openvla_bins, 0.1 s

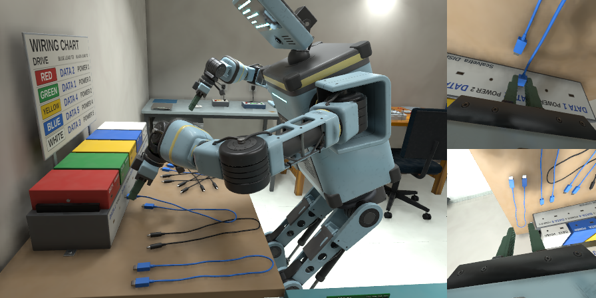R -147 -193 1341, -54 81 23, 11 34 -93, 28. L -267 132 864, -53 81 24, 10 34 -93, 16. Base. Camera 1288, 5 -94 -34

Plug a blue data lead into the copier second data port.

128 128 128 128 128 128 65 126 128 128 128 128 128 0 128 128 128
